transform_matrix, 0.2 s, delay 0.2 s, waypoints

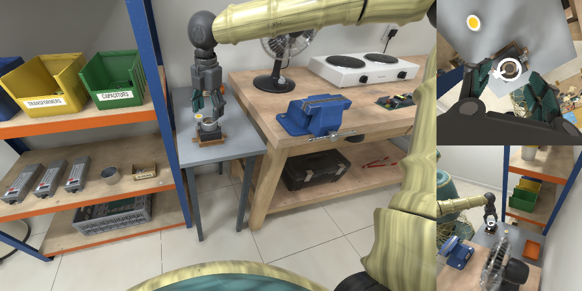R 658 -111 125, 0 0 -100, -77 -64 0, 74. Base. Camera 131 -20 450, 72 -17 -67, -23 -97 0
matrix: 0.643 -0.766 0.001 0.658 -0.766 -0.643 0.001 -0.111 0.000 -0.002 -1.000 0.125; gripper: 0.074
base: 0.000 0.000 0.000

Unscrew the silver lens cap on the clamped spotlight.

matrix: 0.644 -0.765 0.008 0.660 -0.765 -0.644 -0.004 -0.112 0.008 -0.004 -1.000 0.080
